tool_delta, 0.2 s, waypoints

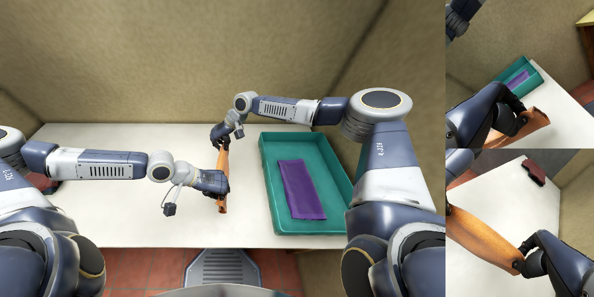R 1 514 405, 18 98 -1, -98 18 5, 0, tips 16 36 125, 22 52 126, 9 52 126, -12 47 122, -28 49 109. L -5 515 192, 21 98 0, -98 21 0, 1, tips 15 -29 123, 21 -46 124, 5 -45 124, -13 -47 122, -28 -49 109. Base. Head 0 52. Camera 695, 0 79 62, 100 0 0

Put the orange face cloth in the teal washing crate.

R499475488501500499499t504541477i496478489m496487493r500500500l500501500 L499473488500500500499t504466485i498519489m500508495r500499500 B500500500
